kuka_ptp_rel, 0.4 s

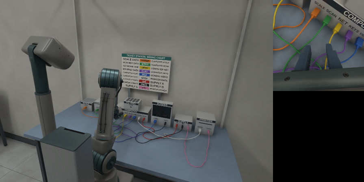R joints 13 10 35 135 43 -15 -69, 533 146 84, 72 16 -68, 51 -79 35, 29. Torso joints 393. Base. Camera -502 -355 701, 89 30 -33, 33 -94 3

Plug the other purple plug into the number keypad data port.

PTP_REL {A1 28.92, A2 3.91, A3 26.87, A4 2.04, A5 -30.74, A6 3.87, A7 23.58}
